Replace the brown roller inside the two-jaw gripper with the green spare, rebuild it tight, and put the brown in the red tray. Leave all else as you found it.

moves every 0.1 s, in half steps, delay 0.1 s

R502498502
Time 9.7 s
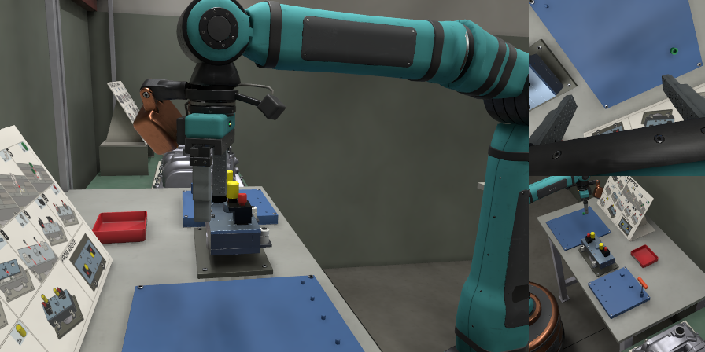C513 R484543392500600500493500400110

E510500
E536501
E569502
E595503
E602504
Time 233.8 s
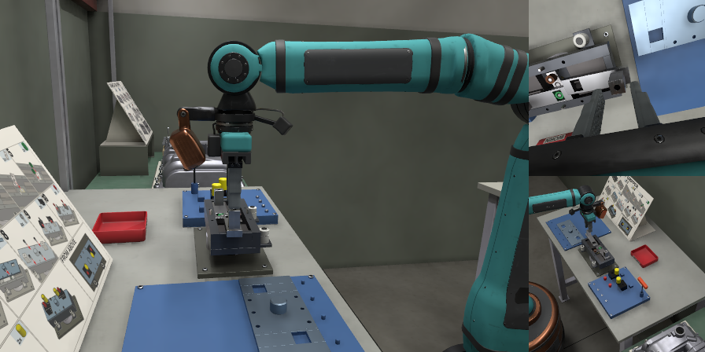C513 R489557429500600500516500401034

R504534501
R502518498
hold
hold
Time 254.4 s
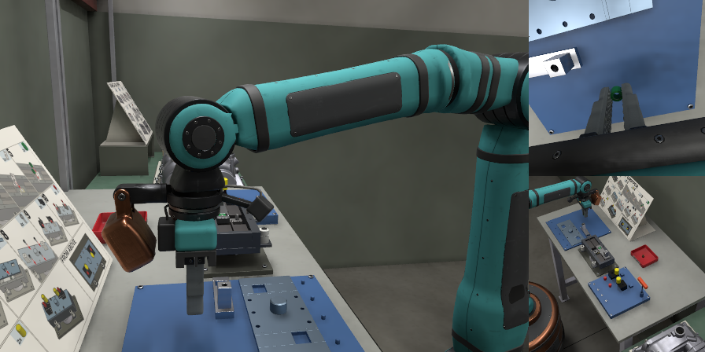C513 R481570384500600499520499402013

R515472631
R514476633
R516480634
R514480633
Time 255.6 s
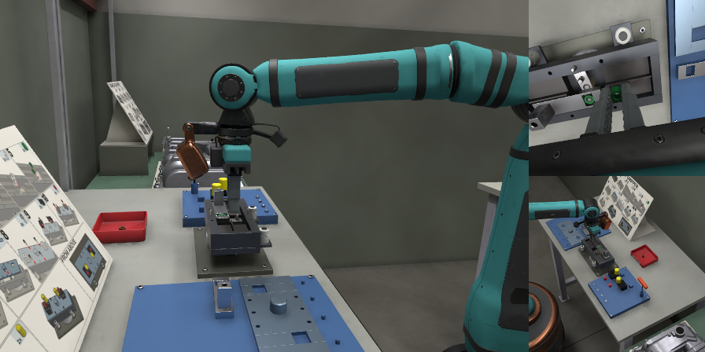C513 R488561451499600499520499402013

R506504542
hold
hold
hold
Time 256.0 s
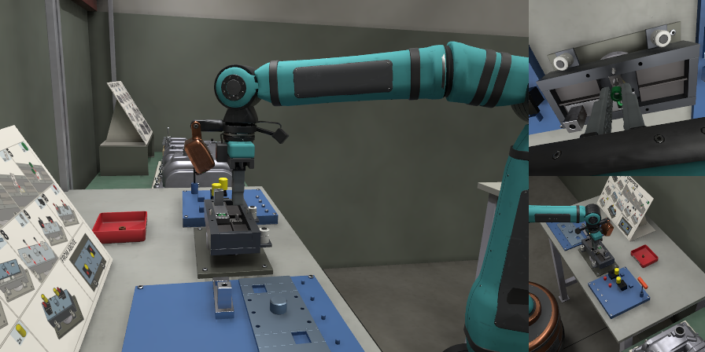C513 R489562458500600500520500402013

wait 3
R500500498
hold
hold
R502498498
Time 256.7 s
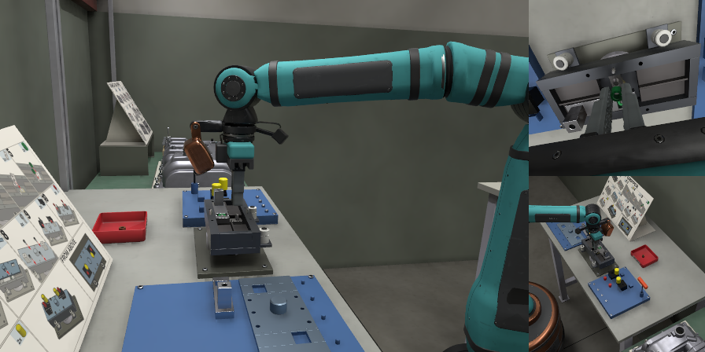C513 R489562458500600500520500402013

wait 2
R502500500
R502504500
R502508500
R502510500
R502510500
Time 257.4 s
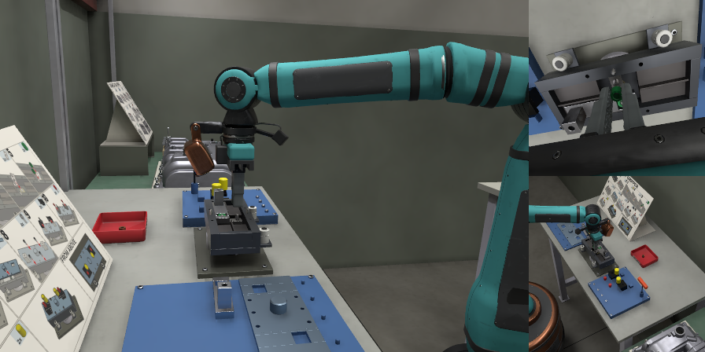C513 R489563458500600500520500402013

R502510500
R502510500
R502510500
R502510500
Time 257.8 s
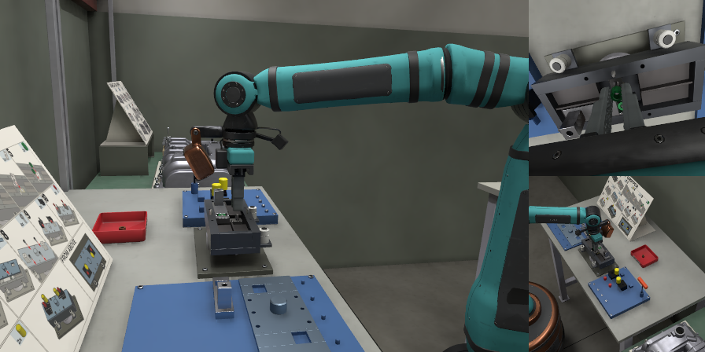C513 R489565458500600500520500402013

R502510500
R502510500
R502510500
R502510500
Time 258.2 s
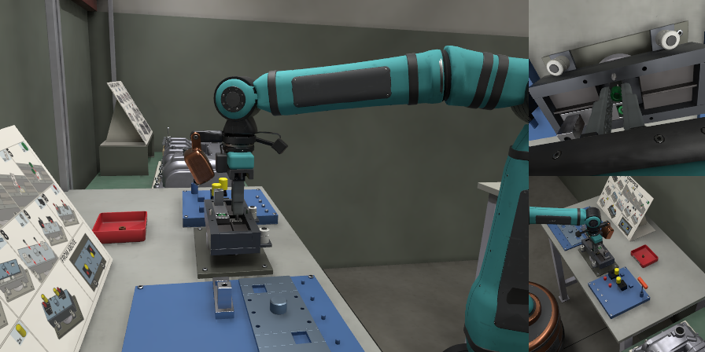C513 R489567458500600500520500402013

R502510500
R502510500
R502510498
hold
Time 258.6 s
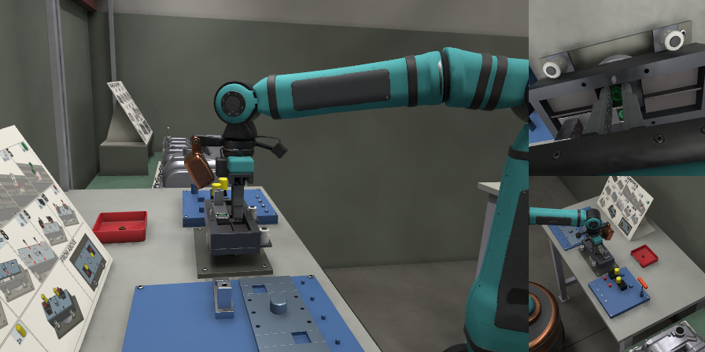C513 R489569458500600500520500402013

hold
R502500500
hold
hold
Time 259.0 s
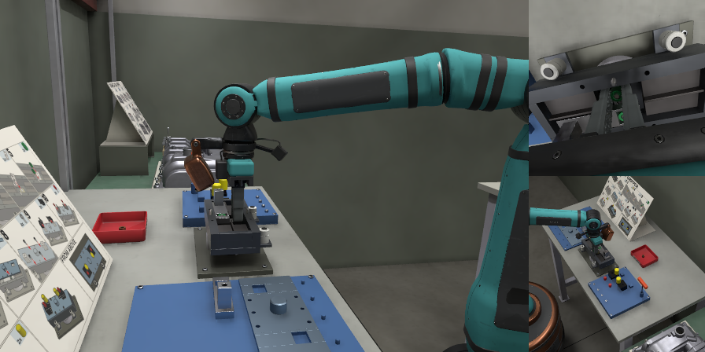C513 R489570458500600500520500402013

hold
R502498500500500500514
R502498500500500500512
hold
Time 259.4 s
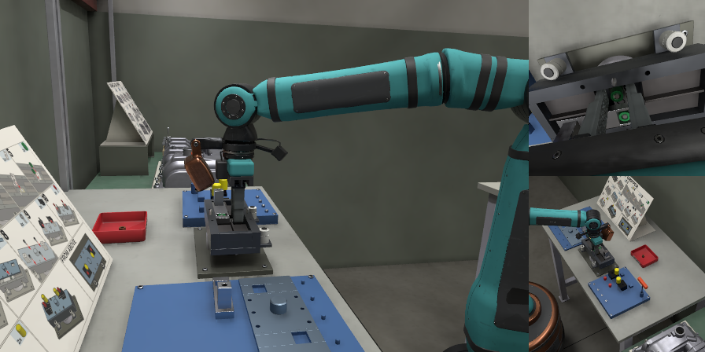C513 R489570458500600500520500402025

hold
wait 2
R502474498
R501452494
R501438484
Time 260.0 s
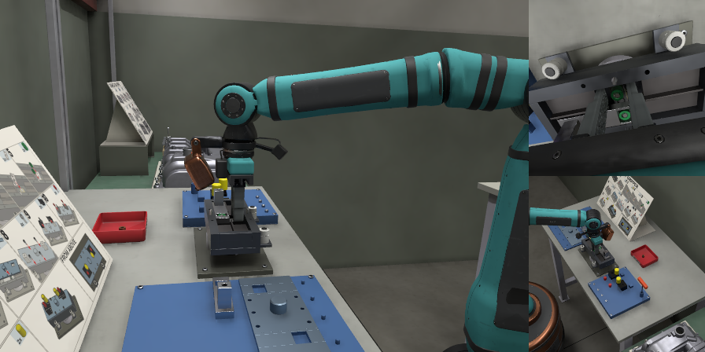C513 R489566458500600500520500402025

R500446467500500500509
R502468439
R502486411
R502502388500502500500
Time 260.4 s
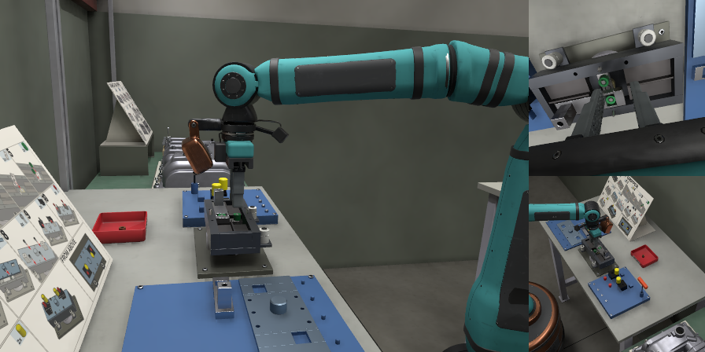C513 R488560449500600500520500402034

R502508376
R501512370
R501512368498502500500
R501514370
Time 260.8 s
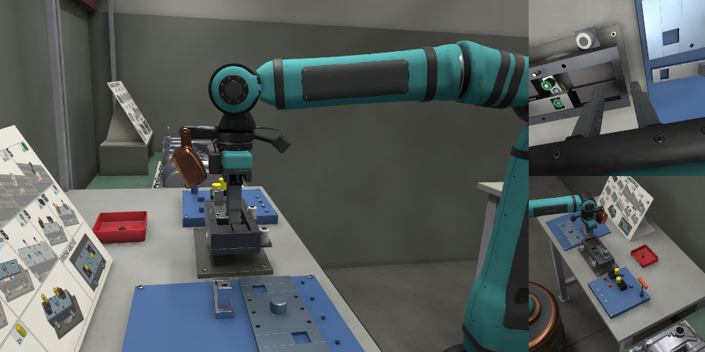C513 R488562427500600501519501402034

R500516370498502500500
R502518370
R503518374498502500500
R503516395
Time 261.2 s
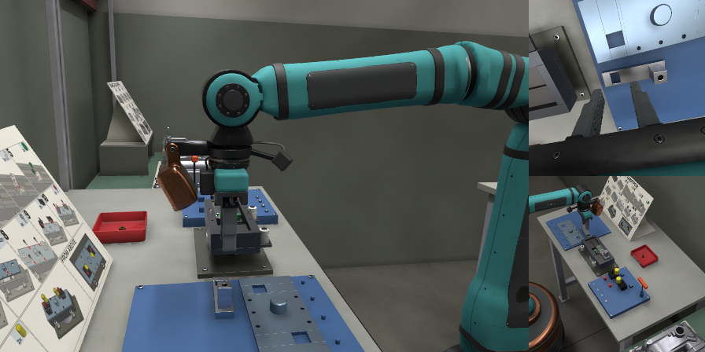C513 R488566402500600501517501402034

R502512419
R500508453
hold
hold
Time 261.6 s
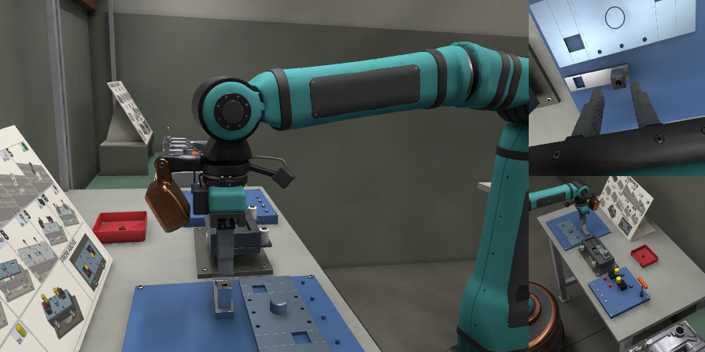C513 R488567394500600500517500401034

hold
hold
hold
R502514500
R504532501500502500500
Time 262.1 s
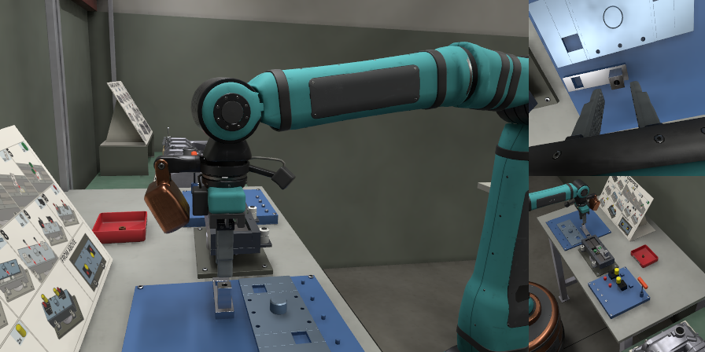C513 R488568394500600500517500401034

R504552501
R504556501
R502548500
R502534500
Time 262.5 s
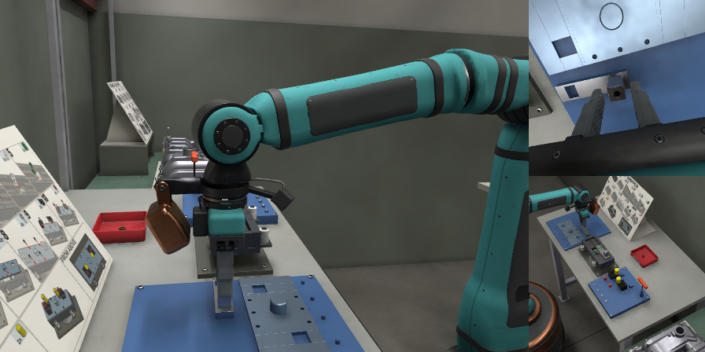C513 R488577394500600500516500401034

R502516500
hold
hold
R502498500500500502466
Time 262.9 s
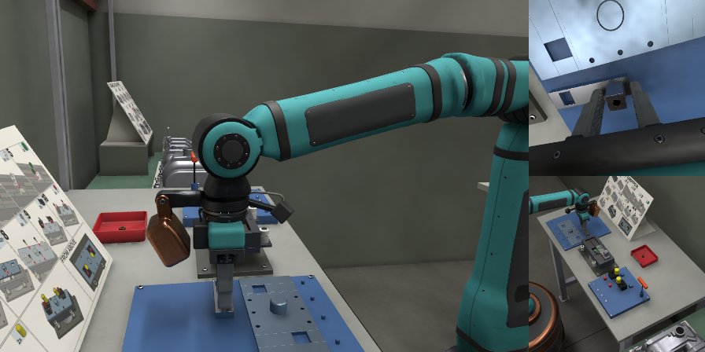C513 R488580393500600500516500401034

hold
hold
hold
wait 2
R501476506
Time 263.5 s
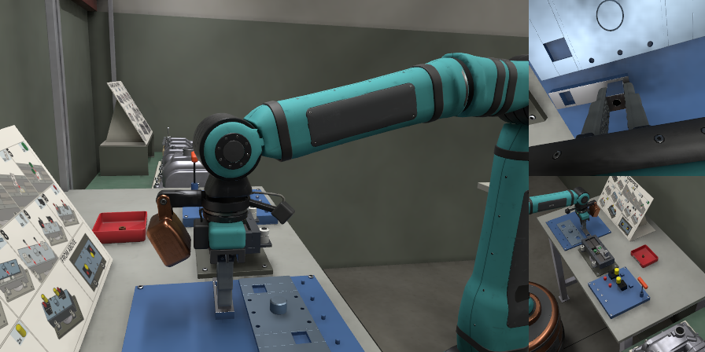C513 R488580393500600500516500401019

R502452512
R504422525
R506408539
R506406560500498500500
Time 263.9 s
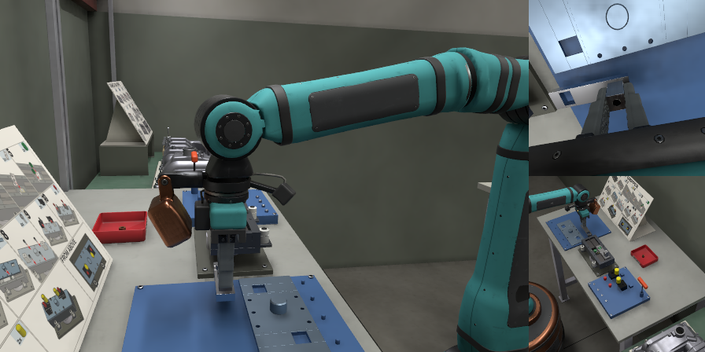C513 R489567398499600500516500401019

R507420578
R510440599
R509458611502498500500
R510474617
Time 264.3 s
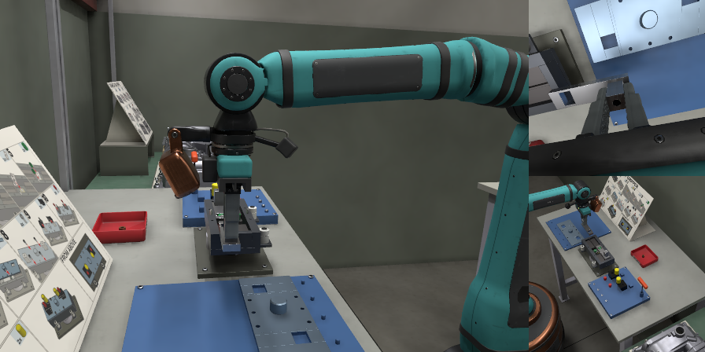C513 R490557415500600499518499402019

R509484619502496498500
R511492620
R511498614
R509508589502498500500
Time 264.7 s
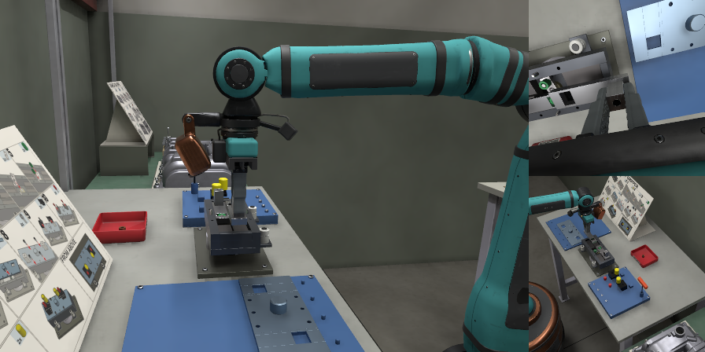C513 R492556436500600499519499402019

R507514560
R504514531
hold
hold
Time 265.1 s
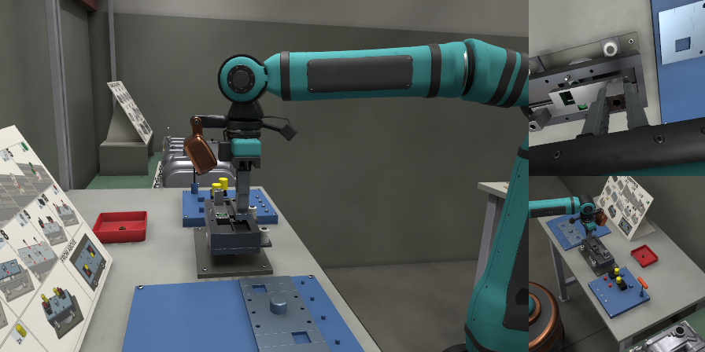C513 R492558441500600500520500402019

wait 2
R502500498
R500504498
R500508498
R500510500
